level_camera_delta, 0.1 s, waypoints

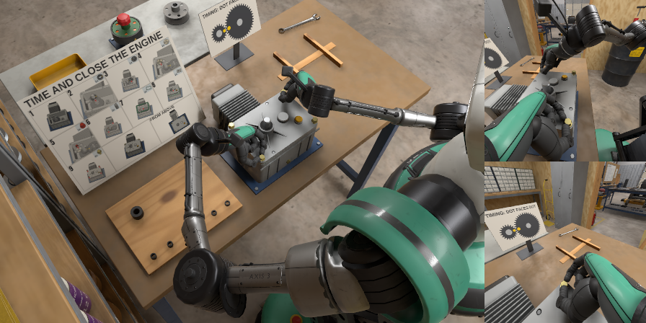R 120 919 756, -52 82 25, 42 0 91, 1, tips 19 35 106, 18 59 108, 6 45 63, -10 42 56, -22 42 51. L 52 922 543, 52 82 -25, -43 0 -90, 1, tips 18 -35 105, 18 -59 109, 7 -45 63, -10 -42 56, -22 -42 51. Base. Camera 1926, 0 87 50, 100 0 0

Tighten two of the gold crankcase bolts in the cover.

R499502500500511499504t501497500i500503500m500500500r500500500l501500500 L502501498500511500503t500503500i500498500m500500500r500500501l500500500 B500500501
